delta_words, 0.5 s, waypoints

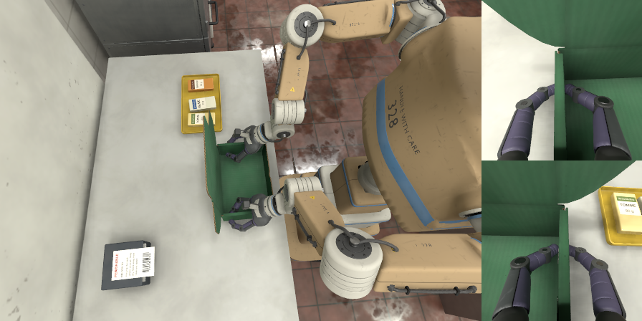R -36 842 378, -68 73 -3, -7 -2 100, 6, tips 0 -12 145, 0 10 145. L -21 840 148, -73 68 -8, -10 1 100, 6, tips 0 12 144, 0 -11 146. Base. Camera 867, 1 93 38, 100 -1 0

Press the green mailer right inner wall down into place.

R left 5 near 2 tipright 1 close 6t500501500i500491497 L left 1 down 6 tipright 1 close 6t500499500i500510496 B500500500
